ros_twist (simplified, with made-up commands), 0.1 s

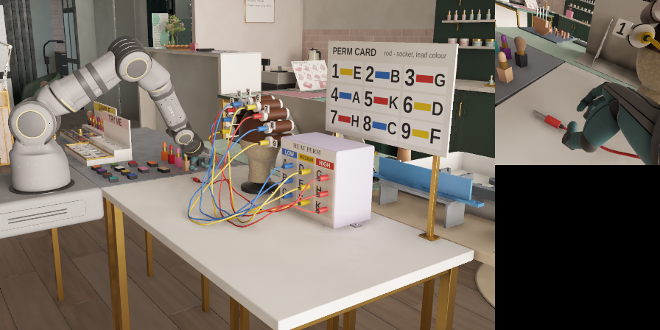R 578 159 48, 3 47 -88, 100 0 3, 11, tips 14 23 90, 14 57 91, 6 36 62. Base. Camera -204 -1298 486, 53 81 -25, 83 -55 0

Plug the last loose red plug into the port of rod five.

twist: {linear: {x: 0.009, y: 0.053, z: -0.089}, angular: {x: 0.00, y: 0.00, z: 0.09}}
gripper: {position: 0.012}
thumb: {thumb_x: 0.000, thumb_y: 0.000, thumb_z: 0.000}
index: {index_x: 0.000, index_y: 0.000, index_z: 0.000}
middle: {middle_x: 0.000, middle_y: 0.000, middle_z: 0.000}
cmd_vel: {linear: {x: 0.000, y: 0.000}, angular: {z: 0.00}}
